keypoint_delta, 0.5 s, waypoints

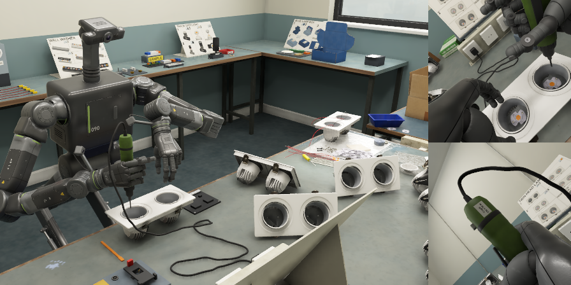R -200 548 1226, 86 -16 48, 41 -35 -84, 61, tips 15 -8 123, 16 91 126, 6 45 79, -10 39 76, -24 39 70. L -167 652 1335, -8 100 -5, -50 0 86, 57, tips 15 -10 125, 23 -82 125, 6 -83 125, -10 -40 66, -21 -39 60. Base. Camera 1572, 0 37 93, 100 -1 0

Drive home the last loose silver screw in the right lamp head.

R499486500507498486494511514t495507501i499502500m500498490r500502484l506502481 L500499500497500503502500495t500500500i500500500m500500500r500501499l500500500 B500500500
